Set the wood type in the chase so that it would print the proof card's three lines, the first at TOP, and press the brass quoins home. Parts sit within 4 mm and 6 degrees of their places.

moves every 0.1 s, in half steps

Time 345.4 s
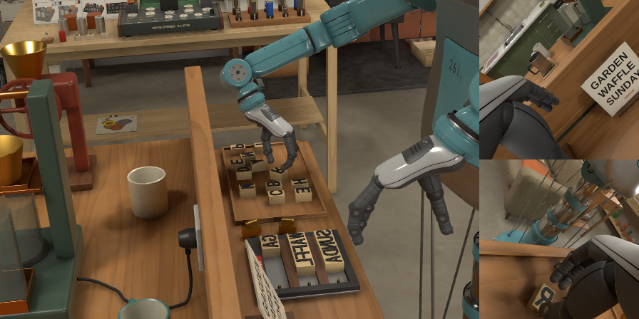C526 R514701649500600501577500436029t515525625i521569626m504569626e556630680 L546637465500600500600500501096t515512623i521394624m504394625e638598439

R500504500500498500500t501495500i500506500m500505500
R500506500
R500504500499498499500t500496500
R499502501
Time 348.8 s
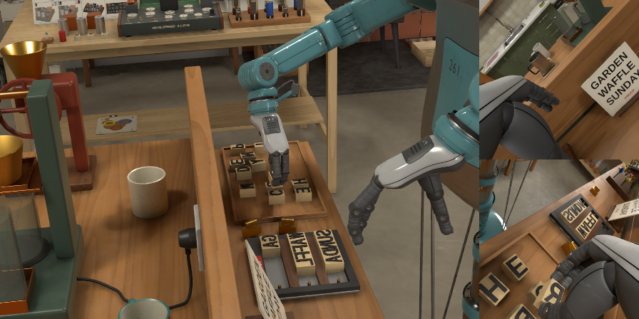C526 R512696623498599515520515403031t515524624i521569625m504570625e559632681 L546637465500600500600500501096t515512623i521394624m504394625e638598439

R488498401504576502500
R490500402500576500500
R488500404497576503500
R491502404494576506500
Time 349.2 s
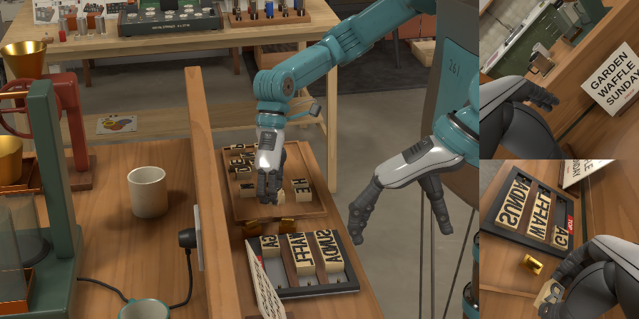C526 R510696600508599515459517410031t515524624i521569625m504570625e557640672 L546637465500600500600500501096t515512623i521394624m504394625e638598439

R491502404491576508500
R492504405490576510500
R492504405488576514500
R494506406491574517500
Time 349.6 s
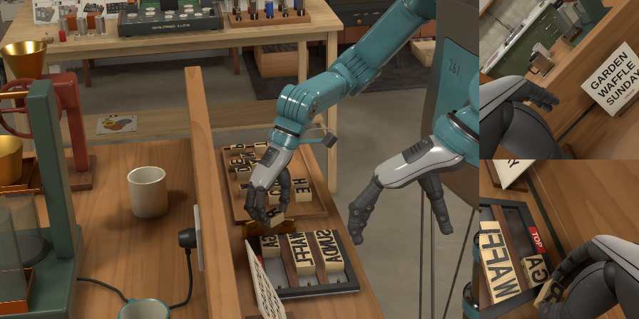C526 R508697582508600505421510439031t515524624i521569625m504570625e560653655 L546637465500600500600500501096t515512623i521394624m504394625e638598439

R495506414494570520500
R498510425495560518500
R499514443497546514500
R498516463501530510500
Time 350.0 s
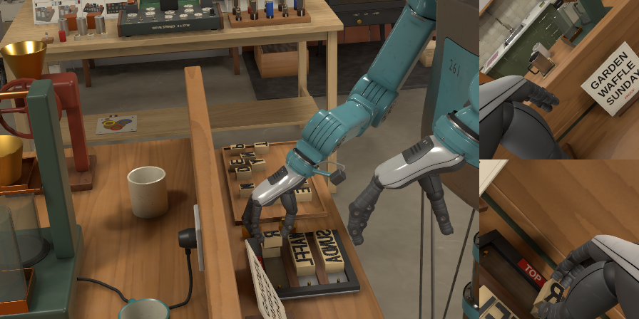C526 R507698564497600498402496482031t515524624i521569625m504570625e566661633 L546637465500600500600500501096t515512623i521394624m504394625e638598439

R500510483
hold
hold
R501510501498500507500
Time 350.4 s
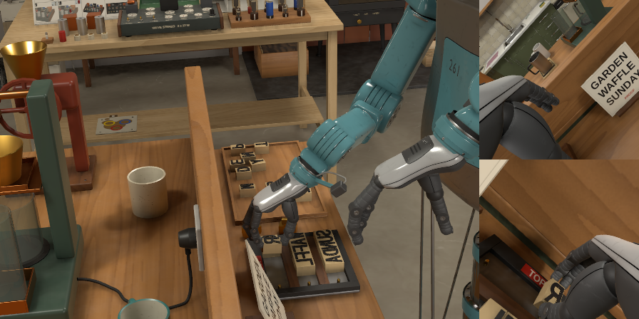C526 R506699561493600500401493491031t515524624i521569625m504570625e567662629 L546637465500600500600500501096t515512623i521394624m504394625e638598439

R504518502500500511500
R504522502501500510500
R503518500
R503512500500500500500
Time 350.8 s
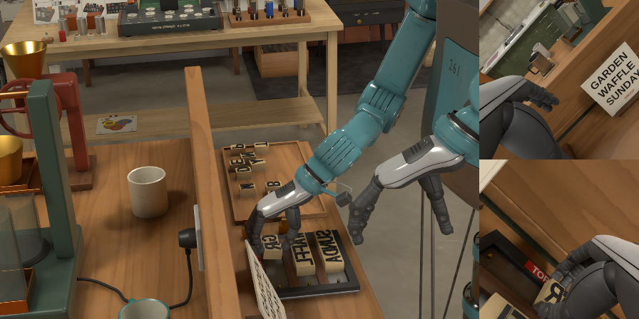C526 R507703561487599500401487491031t515524624i521569625m504570625e569663630 L546637465500600500600500501096t515512623i521394624m504394625e638598439

R503506500500500497500
R500504500502500487500
R494506500502500479500
R494512503502500482500
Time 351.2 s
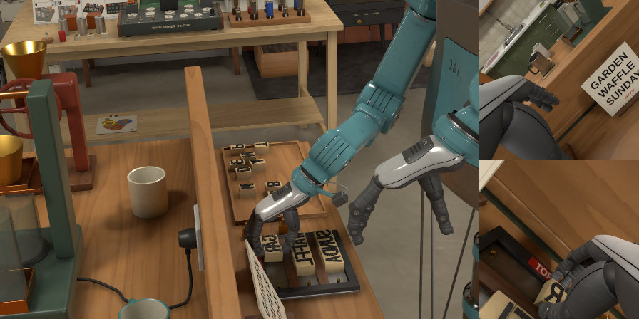C526 R507705561495600501400496491031t515524624i521570625m504570625e567662629 L546637465500600500600500501096t515512623i521394624m504394625e638598439

R494514506502500490500
hold
hold
R499504501500500500500
hold
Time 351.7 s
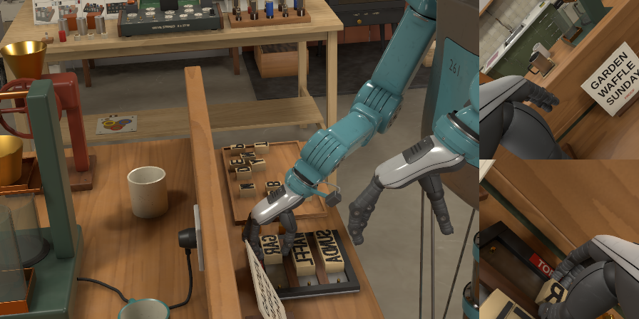C526 R506706562500600501400500491031t515524624i521569625m504570625e567662628 L547637465500600500600500501096t515512623i521394624m504394625e638598439

hold
R500500500
hold
hold
hold
R500500500
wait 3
Rt501512498i500492499m500496499
Rt500503500i500498500m500499500
Rt500499500i500501500m500501500
Rt500499500i500501500m500501500
Rt500499500i500502500m500502500
Rt500498500i500502500m500503500
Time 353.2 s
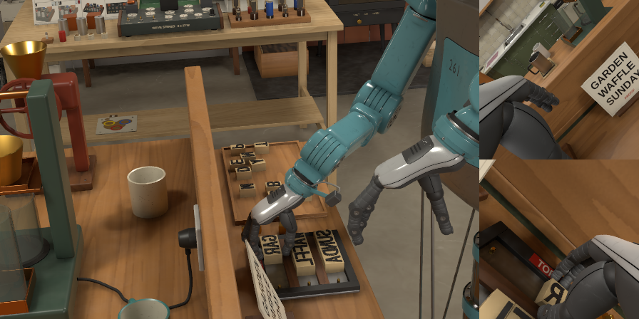C526 R506706562500600501400500491036t515521625i521572626m504572626e567662628 L546637465500600500600500501096t515512623i521394624m504394625e638598439

Rt500497500i500503500
hold
hold
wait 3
R501496501
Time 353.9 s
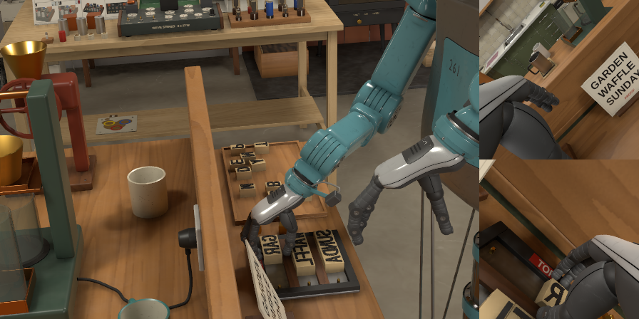C526 R506706562500600501400500491040t514519625i521574626m504574626e567662628 L546637465500600500600500501096t515512623i521394624m504394625e638598439

R501480501t500499500
R500466506
R495462518
R493468537t501500500
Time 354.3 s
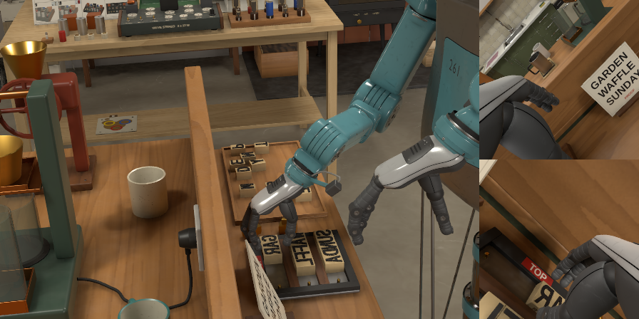C526 R506700563500600501400500491041t514518625i521574626m504574626e566661630 L546637465500600500600500501096t515512623i521394624m504394625e638598439

R490482559t501501500
R488496578500498500500
R488502592
R485500597e508486586
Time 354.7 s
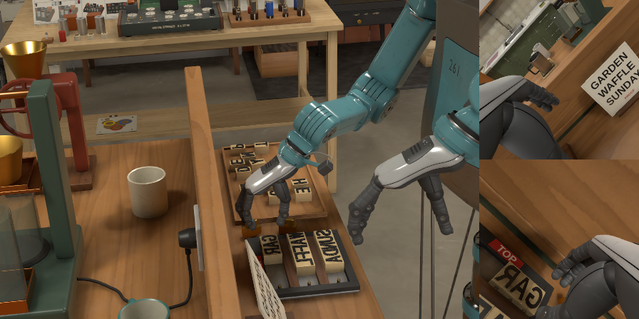C526 R504698579499600501400500490040t515519625i521574626m504574626e567661643 L546637465500600500600500501096t515512623i521394624m504394625e638598439

R486500599499500499500
R486500599
R486500599500498500500
R483500599
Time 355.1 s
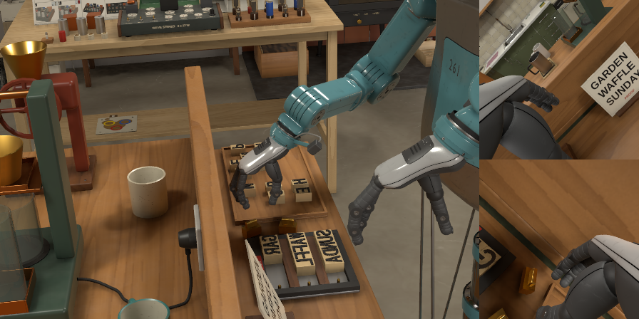C526 R501698600500600500401500489040t515519625i521574626m504574626e570656661 L546637465500600500600500501096t515512623i521394624m504394625e638598439

R483500599
R486500599
R486502599499498499500e514452572
R486502599e512448568
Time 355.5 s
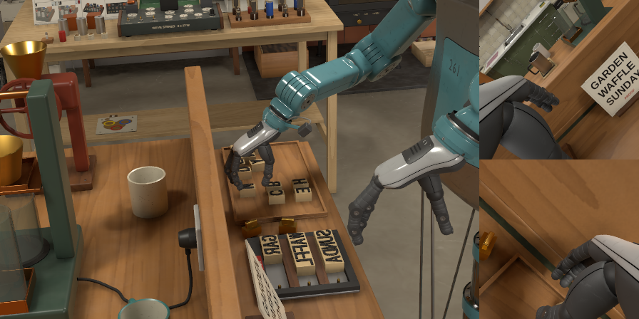C526 R498698621500600500401500488040t515519625i521574626m504574626e574648676 L546637465500600500600500501096t515512623i521394624m504394625e638598439

R485500600e514446561
R485500597
R486506593
R488512583500498500500
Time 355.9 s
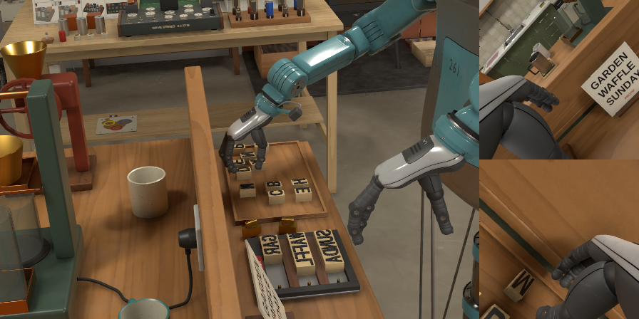C526 R495699642500600500401500488040t515519625i521574626m504574626e577637688 L546637465500600500600500501096t515512623i521394624m504394625e638598439

R491516563
R493514542
R497510523
hold
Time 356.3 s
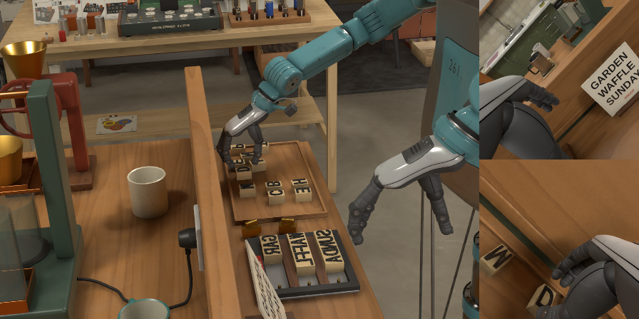C526 R493701652500600499401500487040t515519625i521574626m504574626e577632691 L546637465500600500600500501096t515512623i521394624m504394625e638598439

hold
R501502499
R502512496
R502522496503502500500
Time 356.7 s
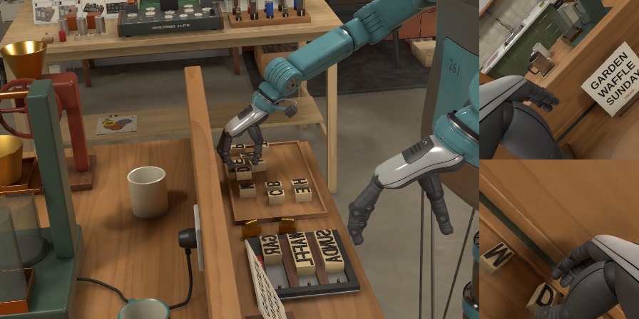C526 R494703652500600500401500487040t515519625i521574626m504574626e578633691 L546637465500600500600500501096t515512623i521394624m504394625e638598439

R501522499
R500518500
hold
R500504500
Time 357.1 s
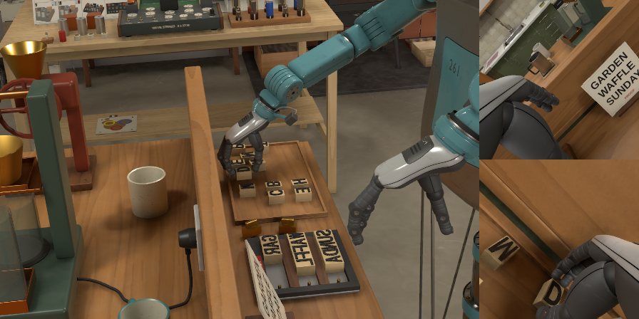C526 R494706652500600501401500488040t515519625i521574626m504574626e578636689 L546637465500600500600500501096t515512623i521394624m504394625e638598439

hold
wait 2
Rt500506500i500494500m501494500
hold
Rt500506500i500494500m500494500
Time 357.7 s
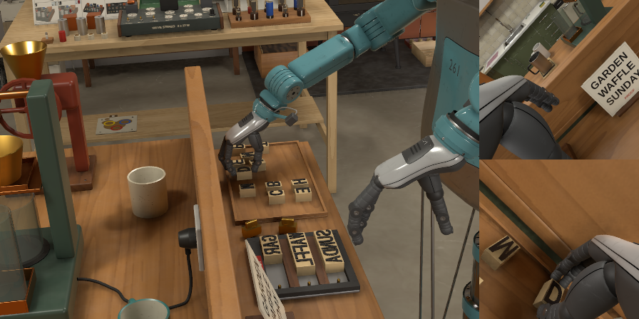C526 R494706651500600501401500488034t515522625i521571626m504571626e578636689 L546637465500600500600500501096t515512623i521394624m504394625e638598439

Rt500504499i500497499m500499499
Rt500510497i500494498m500497498
Rt501516496i500491497m500495498
Rt501517496i500490498
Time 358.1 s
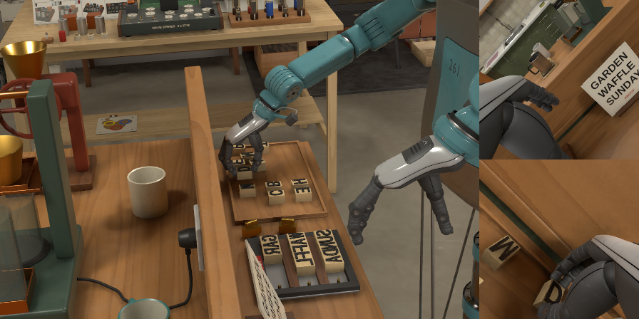C526 R494706651500600501401500488032t515523624i521569625m504570625e578636689 L546637465500600500600500501096t515512623i521394624m504394625e638598439

hold
R500496500
R500492500m500494498
R500480500
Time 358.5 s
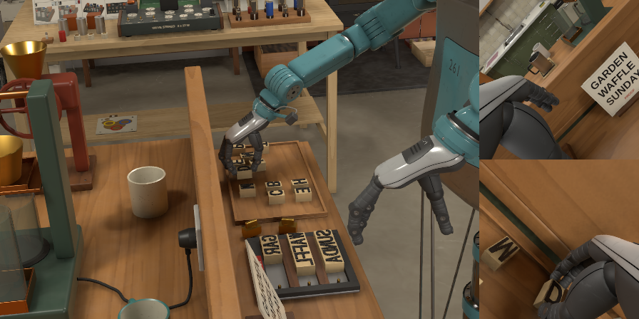C526 R494706651500600501401500488031t515524624i521569626m504570625e578635689 L546637465500600500600500501096t515512623i521394624m504394625e638598439

R500464500
R507460499500508500500
R518468496500522500500
R534480492500540500500
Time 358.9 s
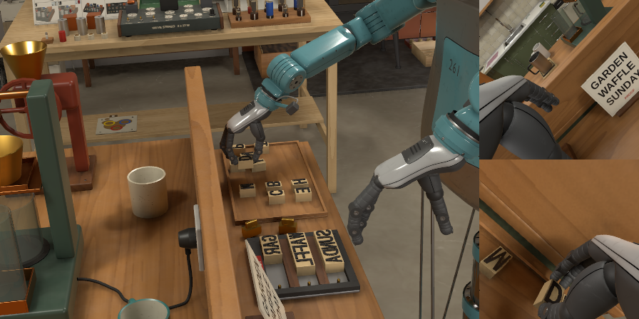C526 R495699651500600501400500492031t515523624i521569626m504570625e579633691 L546637465500600500600500501096t515512623i521394624m504394625e638598439

R550492489500558500500
R558500489500570500500e536556468
R562504490500576500500e532562456
R557508490501568501500e525560451
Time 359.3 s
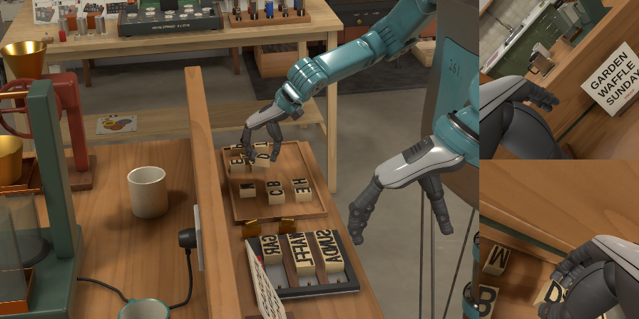C526 R507698649500600500409500542031t515523624i521569626m504570625e587643685 L546637465500600500600500501096t515512623i521394624m504394625e638598439

R544512491501552501500
R527524494501532499500
R511536497500514497500
R503538497
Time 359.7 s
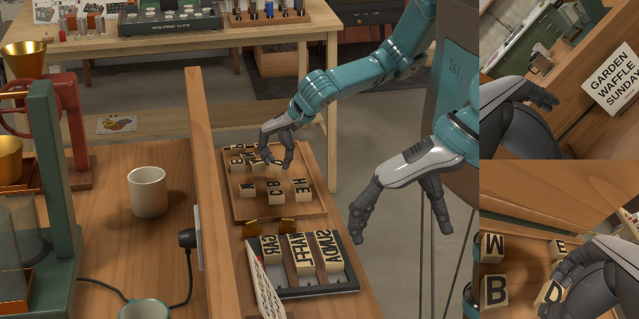C526 R514702648500600500423500564031t515523624i521569626m504570625e590651678 L546637465500600500600500501096t515512623i521394624m504394625e638598439

R500528500500500500500
R500516500
hold
hold
